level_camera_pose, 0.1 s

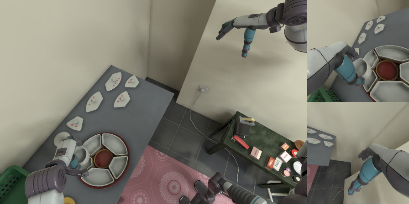R 396 490 588, 0 100 0, -64 0 77, 119, tips 21 -14 152, 30 130 154, 6 130 155. L -294 772 140, -1 100 0, 29 1 -96, 77, tips 22 -10 153, 34 -107 154, 9 -107 154. Base. Camera 898, 6 87 48, 100 -7 0
R599623397500600500436500577119t500500500i500500500m500500500 L427693285499600500529501404077t500500500i500500500m500500500 B500500500

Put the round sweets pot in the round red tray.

L441693285501600500505500400062t501483499i499510500m500508499
